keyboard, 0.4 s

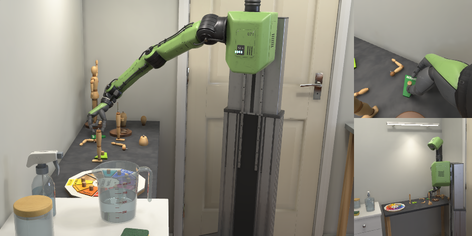R -367 615 2013, 17 87 -47, -96 5 -27, 14, tips 15 26 124, 15 68 126, 6 43 74, -10 40 66. Base. Camera 651, 1 26 97, 100 -2 0

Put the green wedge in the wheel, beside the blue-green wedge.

> d2 f10 s4 j1 x10 thumb 0 5 0 index 0 -7 0
